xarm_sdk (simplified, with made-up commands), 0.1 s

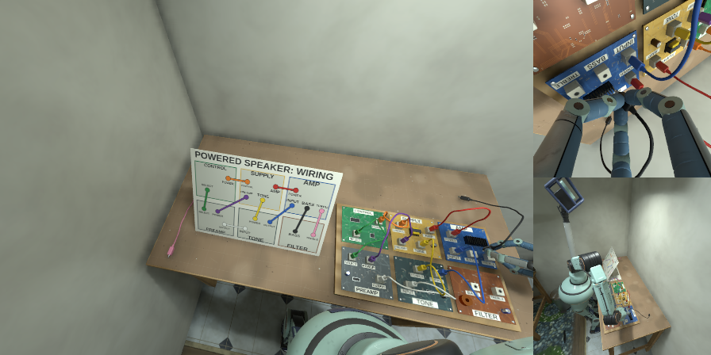R 328 -375 100, 48 43 -76, 57 51 65, 4, tips 0 -6 144, 11 5 145, -12 5 146. Base. Camera 37 224 754, 53 11 -84, 20 -98 0
arm.set_servo_cartesian([327.6, -375.4, 99.7, 139.8, 0.0, 132.0])
arm.set_gripper_position(27)
arm.move_thumb(0.0, -5.6, 144.4)
arm.move_index(11.3, 5.5, 145.4)
arm.move_middle(-11.7, 4.7, 145.8)
base.move(0.0, 0.0, 0.0)

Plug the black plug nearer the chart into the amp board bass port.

arm.set_servo_cartesian([327.6, -375.4, 85.7, 139.8, -0.1, 132.0])
arm.set_gripper_position(11)
arm.move_thumb(0.0, -4.4, 144.0)
arm.move_index(-10.7, 0.4, 132.4)
arm.move_middle(12.3, 1.6, 131.8)
